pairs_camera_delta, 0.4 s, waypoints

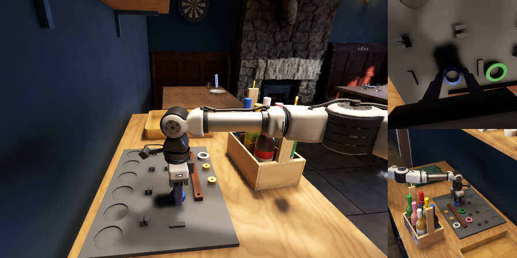R -47 187 564, -2 91 41, -17 -40 90, 49. Base. Camera 427, 2 -92 -40

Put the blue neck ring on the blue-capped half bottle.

position x=+0 y=-4 z=-2 grip=-14 | base forward=+0 left=+0 turn_left=+0.0
